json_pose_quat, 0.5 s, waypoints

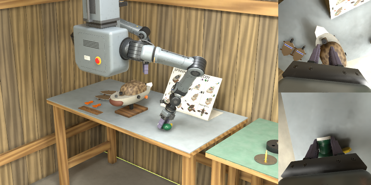R 276 -233 821, -17 36 -92, 98 3 -17, 41. L 515 114 1063, 0 0 -100, -59 -81 0, 31. Base. Camera -1675 -1798 1941, 70 63 -34, 67 -75 -1
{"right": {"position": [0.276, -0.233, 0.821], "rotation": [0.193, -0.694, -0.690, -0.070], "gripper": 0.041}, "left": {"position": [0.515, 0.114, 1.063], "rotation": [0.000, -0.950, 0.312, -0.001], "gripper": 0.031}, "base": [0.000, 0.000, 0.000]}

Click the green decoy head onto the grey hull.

{"right": {"position": [0.272, -0.215, 0.845], "rotation": [0.200, -0.712, -0.670, -0.070], "gripper": 0.031}}
